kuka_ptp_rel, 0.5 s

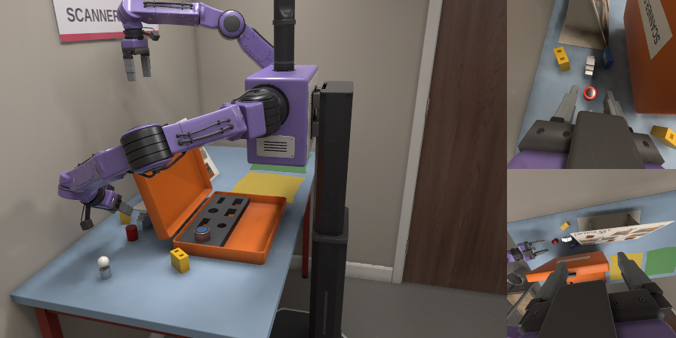R joints 142 -8 21 48 31 -115 59, 581 -83 1296, 0 0 -100, 0 -100 0, 94. L joints 84 54 68 78 -17 -70 -79, 528 219 923, -9 -71 -70, -99 12 0, 50. Torso joints 832. Base. Camera -137 1129 1453, 23 -90 -36, -97 -24 -2

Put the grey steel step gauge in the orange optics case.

R: PTP_REL {A1 0.17, A2 -0.02, A3 0.05, A4 0.03, A5 0.09, A6 -0.15, A7 0.14}
L: PTP_REL {A1 -1.75, A2 -8.32, A3 -0.15, A4 2.20, A5 -6.13, A6 11.68, A7 4.17}
SET_torso({t1 -0.9})
